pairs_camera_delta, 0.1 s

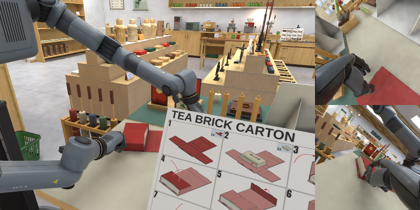R -149 171 738, 18 66 73, 39 -73 56, 0, tips 35 77 94, 30 110 120, 6 40 65, -13 38 60. L 137 118 787, -26 84 47, -91 -38 18, 36, tips 17 -21 123, 26 -73 125, 6 -73 124, -15 -74 121. Base. Camera 473, 1 -92 -40

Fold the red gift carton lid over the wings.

R: position x=+0 y=+2 z=+1 rotation rx=-0.5 ry=-0.1 rz=+0.2 thumb thumb_x=+0 thumb_y=+0 thumb_z=+0 index index_x=+0 index_y=-5 index_z=+1 middle middle_x=+0 middle_y=+0 middle_z=+0 ring ring_x=+0 ring_y=+0 ring_z=+0 | L: position x=+0 y=+2 z=+2 rotation rx=+0.1 ry=-0.2 rz=+0.5 thumb thumb_x=+0 thumb_y=+0 thumb_z=+0 index index_x=+0 index_y=+0 index_z=+0 middle middle_x=+0 middle_y=+0 middle_z=+0 ring ring_x=+0 ring_y=+0 ring_z=+0 | base forward=+0 left=+0 turn_left=+0.0
